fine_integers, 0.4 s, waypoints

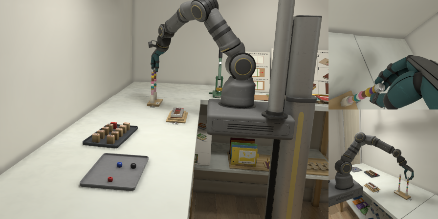R 445 -332 967, -1 3 -100, 47 -88 -3, 14, tips 12 26 105, 20 53 105, 5 51 105. Base. Camera 181 1403 1174, 12 -97 -23, -99 -13 3
44516,-33205,96746,-30182,-7568,76,1372,1227,2586,10467,2002,5286,10499,510,5149,10479,0,0,0

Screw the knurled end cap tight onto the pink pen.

44592,-33309,97561,-22676,-21718,1,1660,1241,2411,10468,2002,5456,10504,510,5364,10481,0,-20,2
